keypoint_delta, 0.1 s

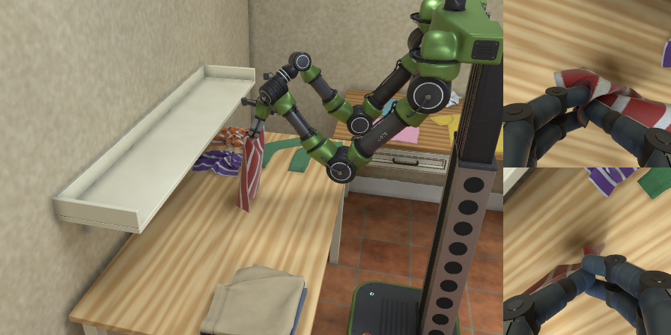R 37 790 1773, -36 93 10, 73 22 65, 0, tips 0 -2 141, 12 4 143, -12 3 143. L -14 795 1583, -36 93 10, 11 -7 99, 0, tips 0 5 142, 12 -6 144, -12 -6 145. Base. Camera 1182, -1 51 86, 100 2 0

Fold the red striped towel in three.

R500500500497499497503501503t500514492i500488494m500489495 L500500500t500484491i500514494m500513494 B500500500
